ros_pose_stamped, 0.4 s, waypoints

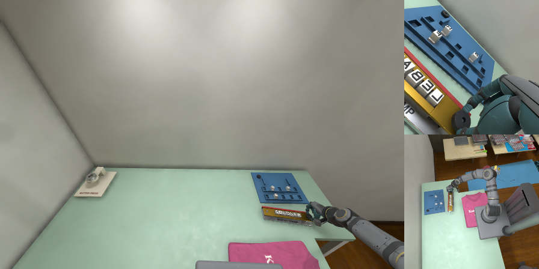R 386 -353 846, 0 0 -100, 99 -12 0, 11, tips 8 21 105, 17 52 105, 6 38 58. Base. Camera 27 160 1576, 81 3 -58, 3 -100 0
pose: {position: {x: 0.3858, y: -0.3531, z: 0.8456}, orientation: {x: 0.748, y: 0.664, z: 0.000, w: 0.001}}
gripper: {position: 0.0112}
thumb: {thumb_x: 0.0078, thumb_y: 0.0212, thumb_z: 0.1045}
index: {index_x: 0.0170, index_y: 0.0523, index_z: 0.1054}
middle: {middle_x: 0.0058, middle_y: 0.0376, middle_z: 0.0583}
base: {forward: 0.0000, left: 0.0000, turn_left: 0.000}

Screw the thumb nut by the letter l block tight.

pose: {position: {x: 0.3856, y: -0.3526, z: 0.8457}, orientation: {x: 0.748, y: 0.664, z: 0.000, w: 0.001}}
gripper: {position: 0.0167}
thumb: {thumb_x: 0.0133, thumb_y: 0.0163, thumb_z: 0.1047}
index: {index_x: 0.0130, index_y: 0.0566, index_z: 0.1053}
middle: {middle_x: 0.0058, middle_y: 0.0375, middle_z: 0.0580}
base: {forward: -0.0001, left: 0.0001, turn_left: 0.000}
